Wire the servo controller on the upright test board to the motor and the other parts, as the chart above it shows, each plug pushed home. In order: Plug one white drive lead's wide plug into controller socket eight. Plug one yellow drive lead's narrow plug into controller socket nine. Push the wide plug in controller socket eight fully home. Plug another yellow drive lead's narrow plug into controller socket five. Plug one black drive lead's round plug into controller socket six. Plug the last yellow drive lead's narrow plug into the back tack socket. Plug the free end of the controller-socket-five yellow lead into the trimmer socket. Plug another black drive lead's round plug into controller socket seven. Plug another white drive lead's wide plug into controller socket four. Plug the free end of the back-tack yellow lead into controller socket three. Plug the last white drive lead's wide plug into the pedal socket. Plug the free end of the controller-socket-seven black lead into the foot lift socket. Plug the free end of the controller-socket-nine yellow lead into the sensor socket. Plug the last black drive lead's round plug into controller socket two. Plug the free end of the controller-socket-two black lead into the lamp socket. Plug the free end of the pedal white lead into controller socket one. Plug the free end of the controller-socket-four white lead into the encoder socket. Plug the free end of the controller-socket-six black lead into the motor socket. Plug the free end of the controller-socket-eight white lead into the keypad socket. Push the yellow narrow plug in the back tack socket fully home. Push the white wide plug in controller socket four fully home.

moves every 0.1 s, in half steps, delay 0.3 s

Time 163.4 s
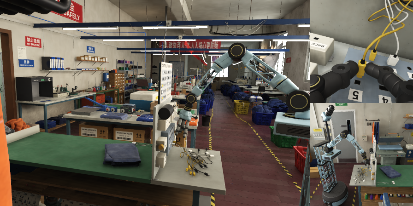C508 R555621680473596509495508400009t500483675i530605672m500515677r470593677e646468649

Ri500496502
R496498500i500495503
R492498501i500495503
R490498502
R490498502
R489498500
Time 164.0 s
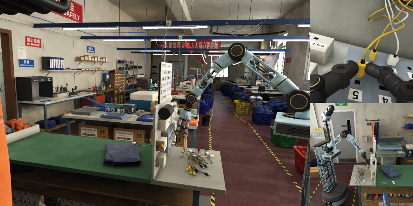C508 R554621680472596509495508400009t500483675i530603673m500515677r470594677e645468649

R489498500502500499500
R490498502
R490498502
R492500501
R492500501
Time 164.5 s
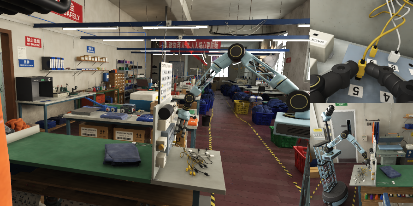C508 R551621680473596510495509400009t500483675i530600675m500515677r470594677e644469648

R491500500t500509496
R491500500t500512495m500483493r500501499
R490500502t500514494m500480491
R490502502t500516493m500476489
R487502501t500518492m500473487
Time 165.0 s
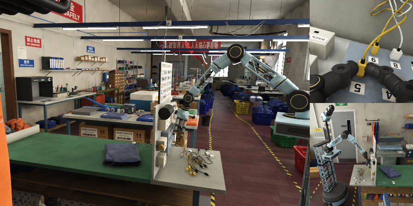C508 R550621681473596510495509401009t500483675i530600675m500515677r470594677e643470648

R500500500500500500500t500520491m500470485
hold
R499502498
hold
hold
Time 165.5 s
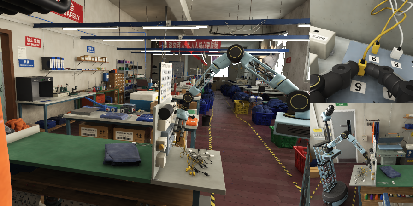C508 R549621681473596510495509401008t500484675i530600675m500515676r470595676e643470648

hold
Rt500518492m500473487
R499502498501498502500t500508497m500487495
Rt500499500m500499500
Rm500501500
hold
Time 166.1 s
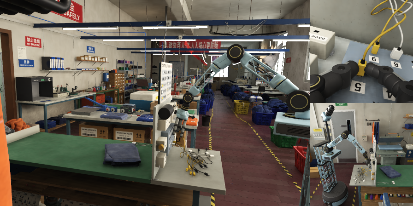C508 R549621681473596510495509401008t500484675i530600675m500515677r470595676e643470648

Rt500500499
Rt500498500m500501500
Rt500496500m500504500
R500500500t500496500
Ri500502499m500502500r500502499
Rt500497500i500513492m500501500r500515492
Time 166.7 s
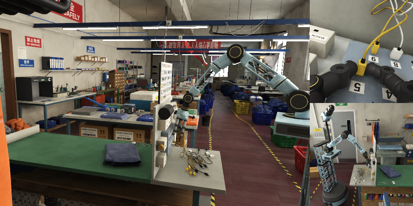C508 R549621681473596510496509401014t500481675i530600675m500518677r470595676e643470648

R508500499496504502500i500518488m500501501r500520489
R518500496491510504500i500517488m500502501r500519488
R522506499489512505500i500511492r500514490
R519516503490512507500i500507494r500510492
R511518500491510504500i500504496r500507494
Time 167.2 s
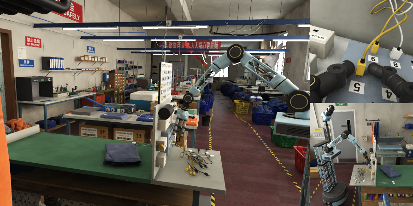C508 R550621680472596509494507400021t500476675i530614666m500521678r470611668e645469650

Ri500504496
R500500500498500501500i500505496
R500500500i500504496m500499500r500501499
Rt500503500m500496500
Rt500504500m500495500
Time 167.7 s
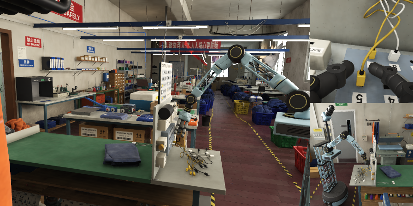C508 R553624680470595505485500401023t500476675i530620661m500522678r470623658e647470654

Rm500495500
Rt500504500m500495500
Rt500504501m500495500
Rm500495500
Rt500504500m500495500
